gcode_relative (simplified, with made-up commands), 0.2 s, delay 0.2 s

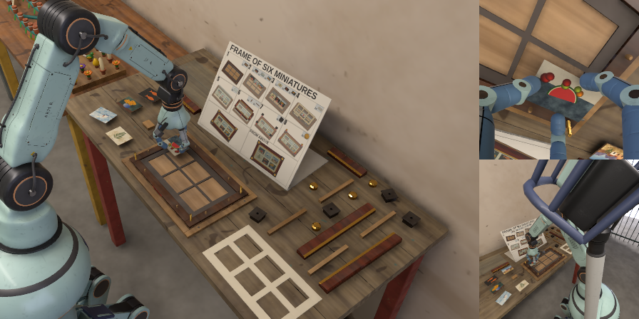R 429 -53 56, 1 2 -100, 26 97 2, 51, tips 0 -31 146, 30 16 147, -31 16 147. Base. Camera -368 -892 1075, 58 43 -69, 61 -80 1

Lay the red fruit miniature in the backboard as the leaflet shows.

G91 G1 X-0.6 Y-1.7 Z-1.4 A0.0 B0.0 C0.0 S35.9
